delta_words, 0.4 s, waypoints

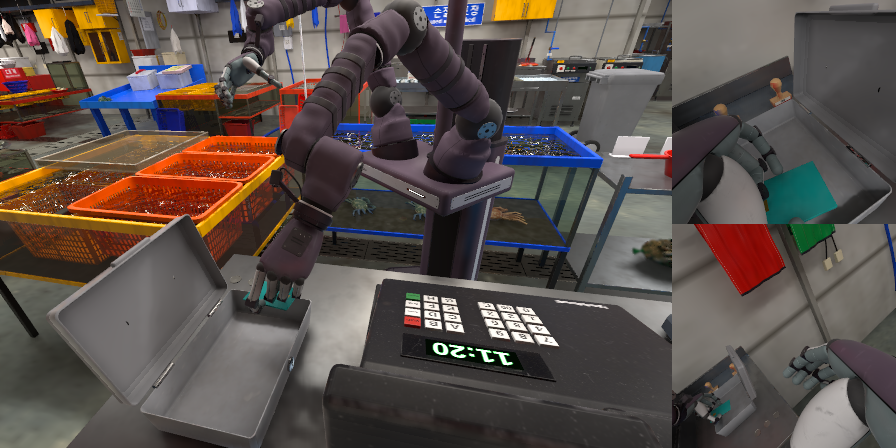R -215 111 904, 46 50 -74, -88 12 -47, 114, tips 15 -24 137, 21 109 141, 4 109 141, -13 110 136, -28 111 118. L -129 385 437, -31 94 13, 38 -1 93, 29, tips 16 -11 124, 15 -73 124, 7 -36 68, -9 -35 59, -22 -35 53. Camera 476, -2 49 87, 100 4 0

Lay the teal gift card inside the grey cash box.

R right 0 tipaway 0 L left 40 down 40 near 70 cw 4 close 15t499497500i500502500m500500500r500501500l500501501
